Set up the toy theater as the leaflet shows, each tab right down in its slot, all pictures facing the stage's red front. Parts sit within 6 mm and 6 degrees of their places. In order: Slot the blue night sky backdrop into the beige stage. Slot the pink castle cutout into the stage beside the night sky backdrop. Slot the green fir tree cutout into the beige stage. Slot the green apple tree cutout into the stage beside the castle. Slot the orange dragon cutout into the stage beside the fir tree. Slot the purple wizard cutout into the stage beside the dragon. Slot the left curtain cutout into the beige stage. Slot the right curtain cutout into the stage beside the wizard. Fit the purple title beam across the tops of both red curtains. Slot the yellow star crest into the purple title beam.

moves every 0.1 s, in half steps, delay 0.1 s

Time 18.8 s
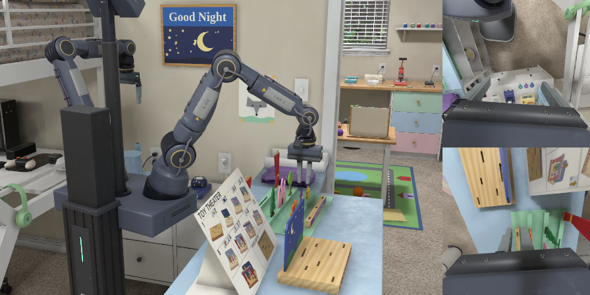C516 R567646654500600500408500538018e501546651 L396600784500600500415500552110e346540723

R484498610502502501500
R482500607
R479502608500502500500
R478504609
R480510606
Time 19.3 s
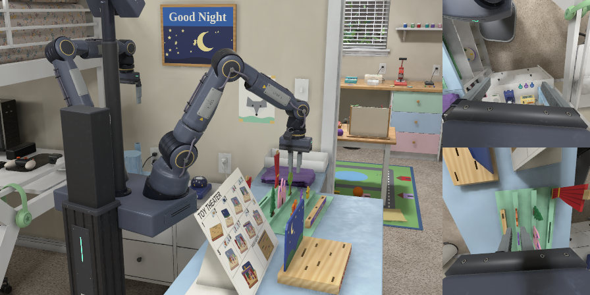C516 R563647686500600499408500540018e502547658 L396600784500600500415500552110e346540723

R481514608
R482522607
R483530603
R486540584
R490548566
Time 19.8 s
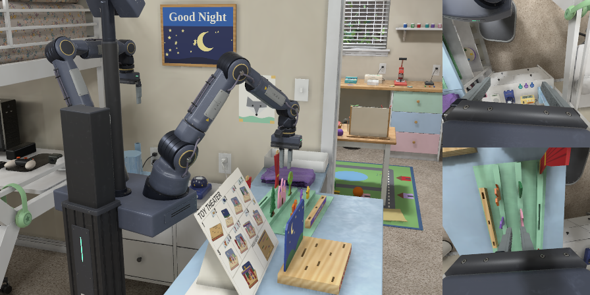C516 R558654712499600499408500539018e508552671 L396600784500600500415500552110e346540723

R493544537
R497534516
R499520502
R499512497
hold
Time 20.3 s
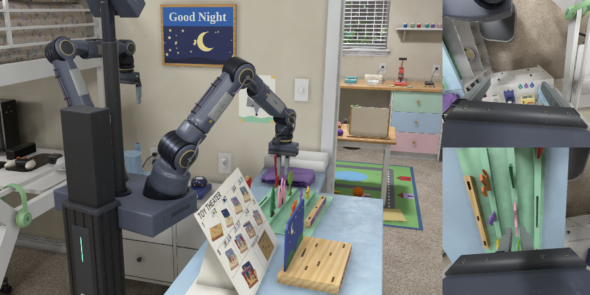C516 R558662717499600500408500540018e512555676 L396600784500600500415500552110e346540723

R498500499
R498500499
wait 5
R499498497
hold
R497498496
hold
hold
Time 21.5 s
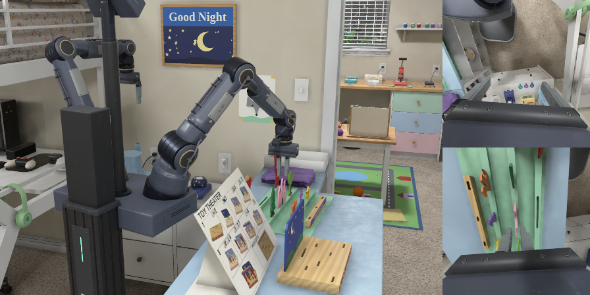C516 R558662717500600500408500539018e512555676 L396600784500600500415500552110e346540723

R499516497
R499532497501502498500
R499542497
R498540499
R498532499500500500500
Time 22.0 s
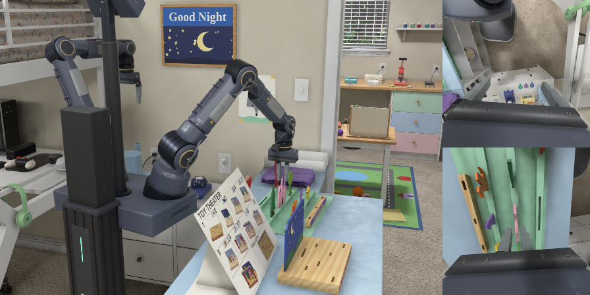C516 R558669717500600500408500540018e514557678 L396600784500600500415500552110e346540723

R498522499
R498510499
R498506499
hold
hold
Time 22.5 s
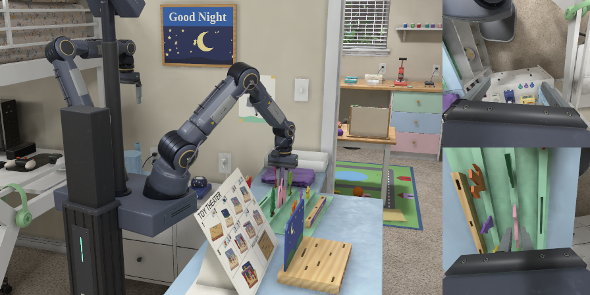C516 R558674717500600500408500540018e516560680 L396600784500600500415500552110e346540723

R498498499500500500482
hold
hold
hold
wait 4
R499476497
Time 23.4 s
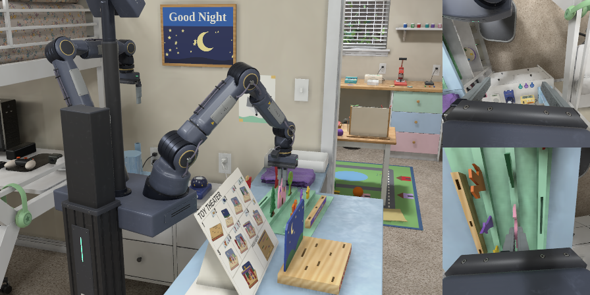C516 R558674717500600500408500540005e516560680 L396600784500600500415500552110e346540723

R500452496
R503430479
R507422457
R514424429
R520434412
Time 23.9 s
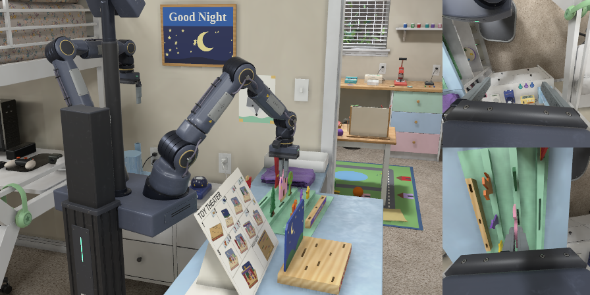C516 R559661713500600500408500540005e511554674 L396600784500600500415500552110e346540723

R522450404
R525458399500498500500
R526466395
R530472392
R531478390
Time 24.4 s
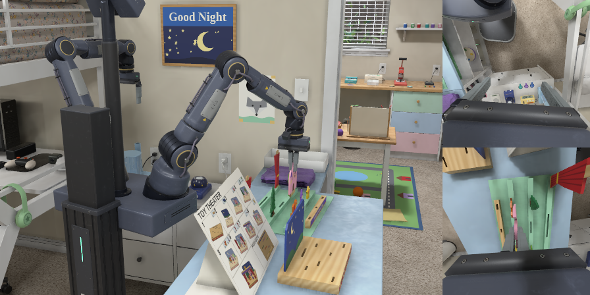C516 R565648689500600500408500539005e505548660 L396600784500600500415500552110e346540723

R530482392500498500500
R527486393
R527488389498498499500
R522494391498498499500
R517498391
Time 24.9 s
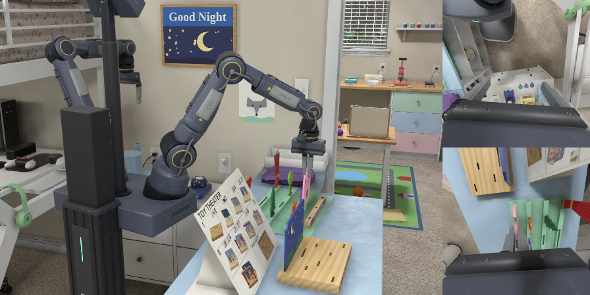C516 R574644658500600500407500538005e505549652 L396600784500600500415500552110e346540723

R512504388500498500500
R503508388
R488516392
R475522395
R458532399
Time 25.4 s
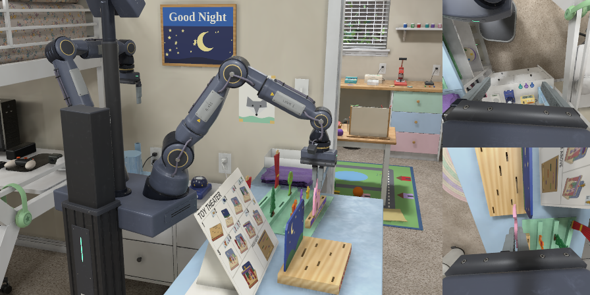C516 R575646633500600500407500537005e508551648 L396600784500600500415500552110e346540723

R449542413
R448552437
R456558457
R472550475
R487536489
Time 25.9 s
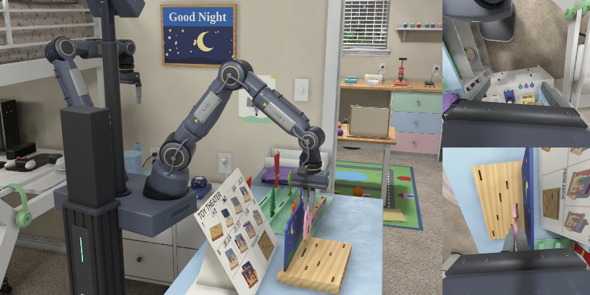C516 R564658613500600500407500537005e509553643 L396600784500600500415500552110e346540723

R496520498
R497510501
R497504501
hold
hold
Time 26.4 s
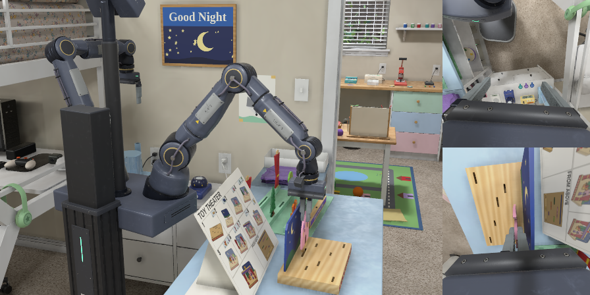C516 R563664612500600500407500537005e511555642 L396600784500600500415500552110e346540723

R498498499
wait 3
R498504499
R498508499
R497510501
R499510502
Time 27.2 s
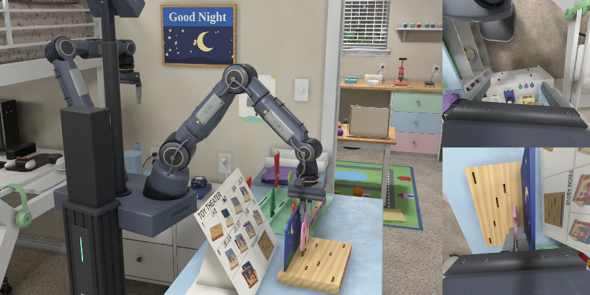C516 R563666611500600500407500537005e512556641 L396600784500600500415500552110e346540723

R500510500
R498510499
R498510499
R497512501
R498510499
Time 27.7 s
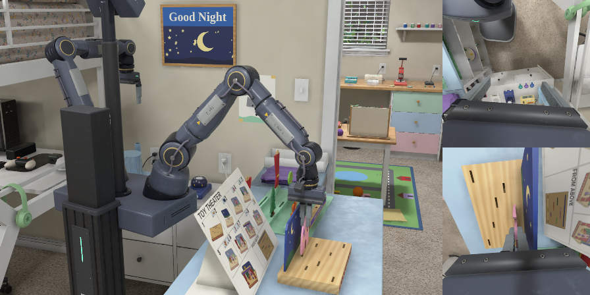C516 R563669612500600500407500537005e513557641 L396600784500600500415500552110e346540723

R498510499
R498510499
R498510499
R498510499
R498510499
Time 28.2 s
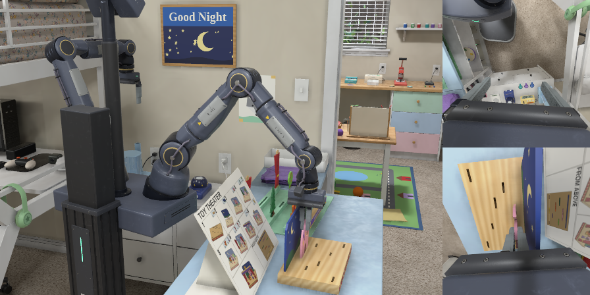C516 R563672612500600500407500537005e515559641 L396600784500600500415500552110e346540723

hold
hold
hold
R498498499
hold
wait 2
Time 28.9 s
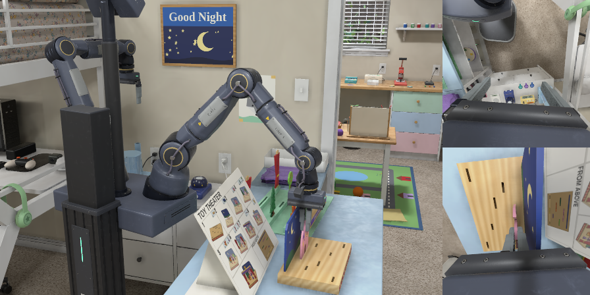C516 R563672612500600500407500537005e515559641 L396600784500600500415500552110e346540723

R498500499500500500510
R498500499500500500509
hold
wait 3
R498496499
R498478499
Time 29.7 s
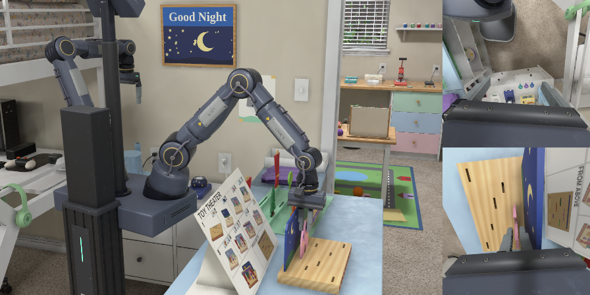C516 R563672612499600500407500537014e515559641 L396600784500600500415500552110e346540723

R499456502
R507432508
R517418519
R528420543
R534432568500500500503
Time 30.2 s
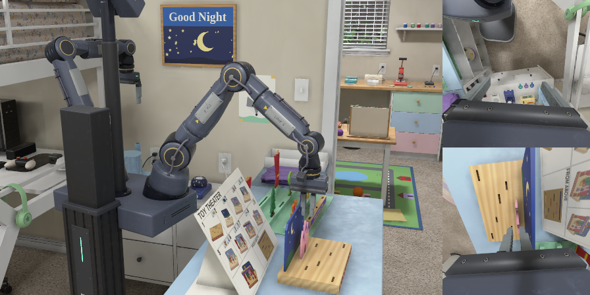C516 R566656616500600500407500537014e509553643 L396600784500600500415500552110e346540723

R530452590
R518470600500502500500
R504482606
R492488607
R484492608500502500500
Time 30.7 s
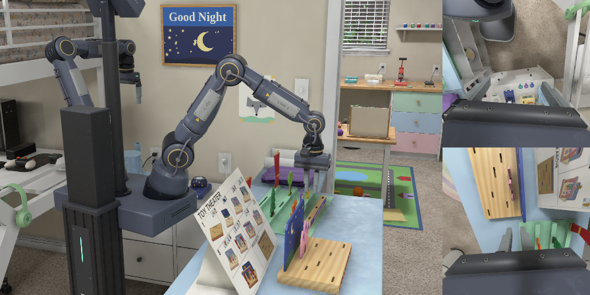C516 R571649639500600500407500538017e505549648 L396600784500600500415500552110e346540723

R478496609
R471498606503502499500
R464500602503502499500
R452504599
R445506596500502500500
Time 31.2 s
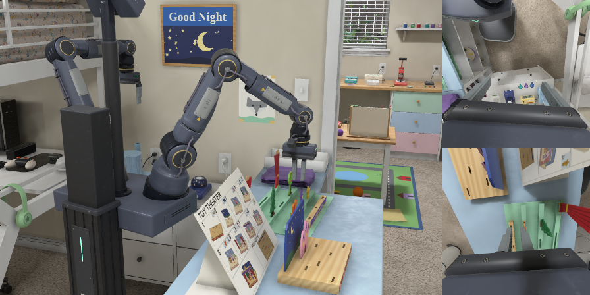C516 R564648666500600500408500539017e500546652 L396600784500600500415500552110e346540723

R439512590
R435520584
R438532568
R447542550
R469540527
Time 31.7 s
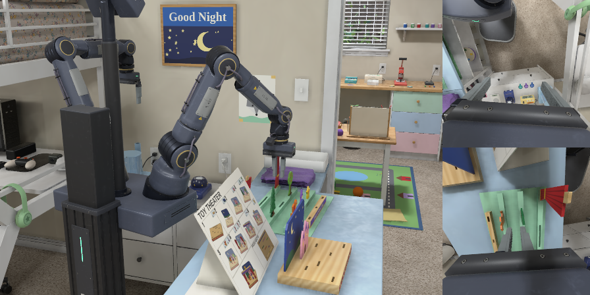C516 R547656688500600500408500540017e499545656 L396600784500600500415500552110e346540723

R486530511
R496520500
R496512498
hold
R499502497
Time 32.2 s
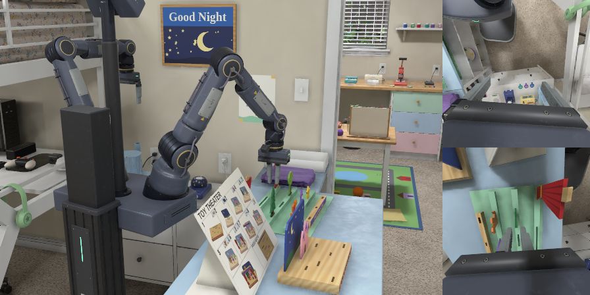C516 R546661690500600500408500540017e501546658 L396600784500600500415500552110e346540723

hold
hold
hold
R498516499
R498536499
R499552497
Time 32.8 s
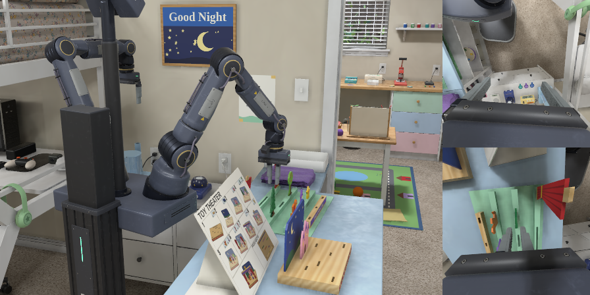C516 R546662690500600500408500540017e502546659 L395600784500600500415500552110e346540723

R499554497
R498540499
R498524499
R498514499
R499508497
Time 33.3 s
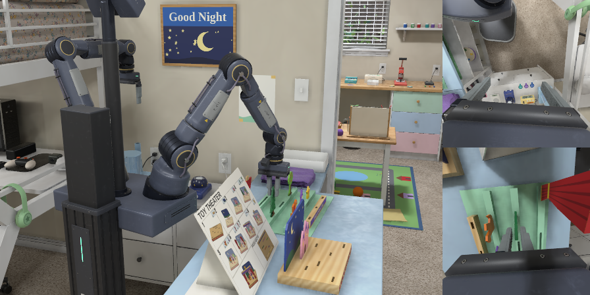C516 R546674690500600500408500540017e509551664 L396600784500600500415500552110e346540723

hold
hold
R498498499500500500483
hold
hold
hold
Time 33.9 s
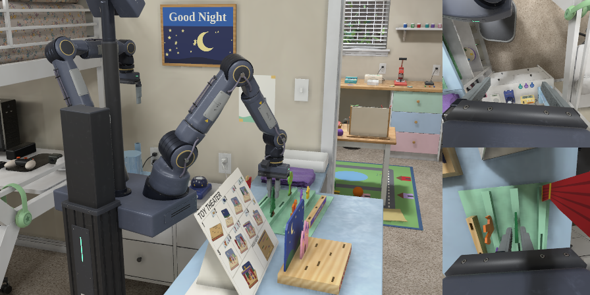C516 R546675690500600500408500540006e509552664 L396600784500600500415500552110e346540723

hold
hold
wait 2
R498476499
R500452496
R511430481
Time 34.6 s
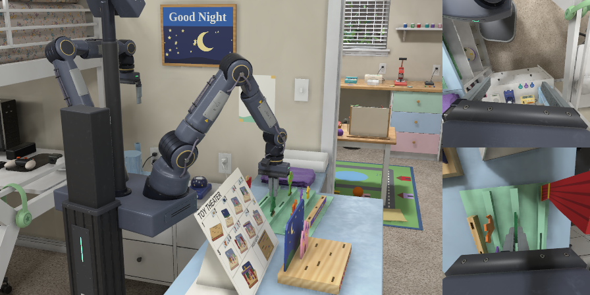C516 R546670690500600500408500540005e507549662 L396600784500600500415500552110e346540723

R525424463
R541430442
R552440425
R557454414
R558464408500498500500
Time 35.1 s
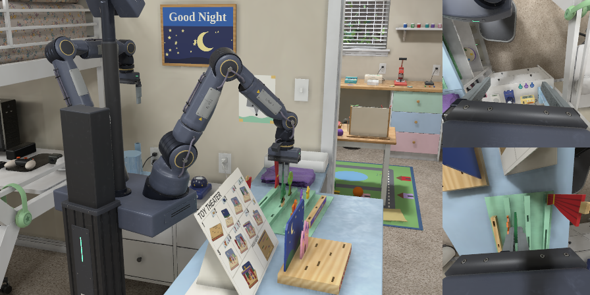C516 R555655677500600500408500540005e500546655 L396600784500600500415500552110e346540723

R556472407
R558476404
R553480404500498500500
R549484399
R542486396
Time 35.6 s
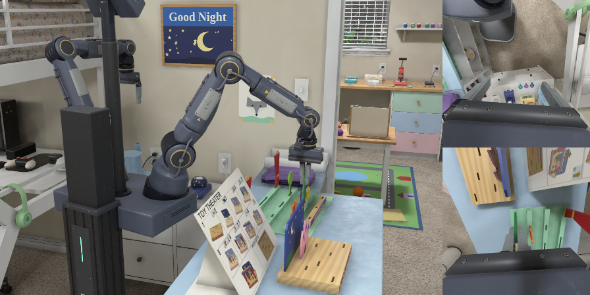C516 R572648650499600500408499538005e505549651 L396600784500600500415500552110e346540723

R533492394498498499500
R521496388
R508502386
R493506386
R480510390501498498500
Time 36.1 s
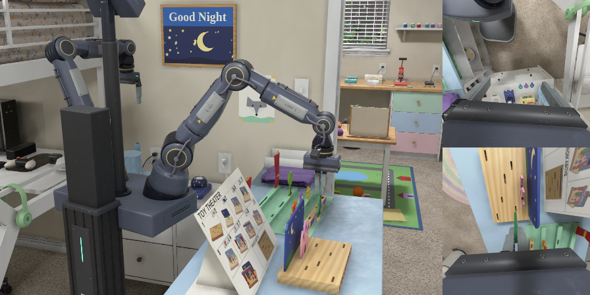C516 R576648622499600500407499537005e511554645 L396600784500600500415500552110e346540723

R466514390
R457518395
R452524401
R449530409
R451542423
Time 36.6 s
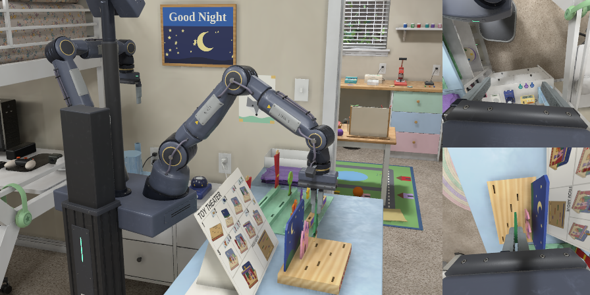C516 R566654595500600501407500537005e512557637 L396600784500600500415500552110e346540723

R461548443
R475544468
R487534485
R497520496
R498512499
